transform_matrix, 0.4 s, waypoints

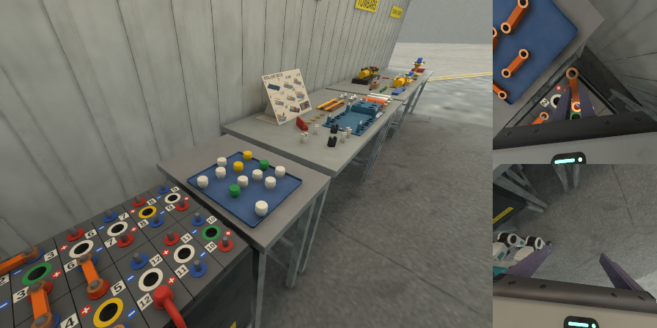R 302 -527 208, 0 0 -100, 0 -100 0, 128. L 464 528 81, -1 10 -99, 100 5 0, 17. Base. Camera 159 -12 465, 83 -11 -54, -13 -99 0
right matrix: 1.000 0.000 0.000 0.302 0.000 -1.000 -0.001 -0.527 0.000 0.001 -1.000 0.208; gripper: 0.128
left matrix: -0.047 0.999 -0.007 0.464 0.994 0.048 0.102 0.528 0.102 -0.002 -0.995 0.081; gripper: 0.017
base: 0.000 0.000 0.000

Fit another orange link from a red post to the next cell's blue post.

right matrix: 1.000 0.000 0.000 0.302 0.000 -1.000 0.000 -0.527 0.000 0.000 -1.000 0.208
left matrix: -0.515 0.855 -0.053 0.554 0.851 0.518 0.087 0.396 0.102 -0.001 -0.995 0.081; gripper: 0.000
